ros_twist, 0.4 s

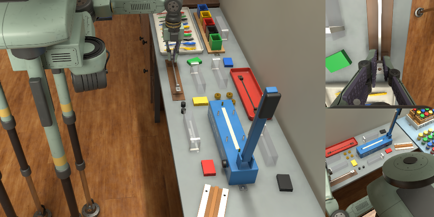R 553 309 53, 0 0 -100, -100 2 0, 11. Base. Camera 354 -1019 921, 9 75 -66, 99 -11 1

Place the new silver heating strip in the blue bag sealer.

twist: {linear: {x: 0.013, y: -0.038, z: 0.121}, angular: {x: 0.00, y: 0.00, z: 0.00}}
gripper: {position: 0.000}
cmd_vel: {linear: {x: 0.000, y: 0.000}, angular: {z: 0.000}}
